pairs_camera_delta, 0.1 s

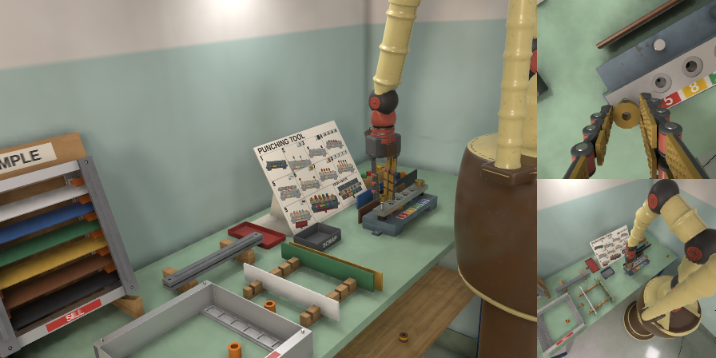R 343 43 1451, 7 94 32, 94 -18 31, 30. Base. Camera 1483, -7 -94 -33

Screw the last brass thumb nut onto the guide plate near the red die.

position x=-1 y=+1 z=+1 grip=-30 | base forward=+0 left=+0 turn_left=+0.0
